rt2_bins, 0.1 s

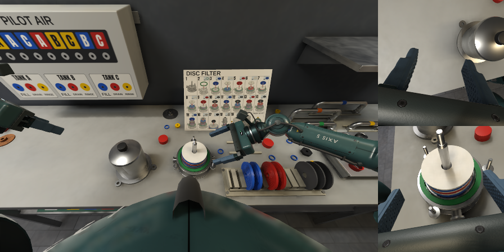R 399 -94 139, 1 83 -56, 100 0 1, 108. L 379 398 271, 38 -18 -91, -42 -91 0, 61. Base. Head 0 47. Camera 109 0 560, 68 0 -73, 0 -100 0

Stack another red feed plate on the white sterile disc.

0 123 115 129 104 129 128 4 128 128 128 128 128 128 115 128 128 128 128 128
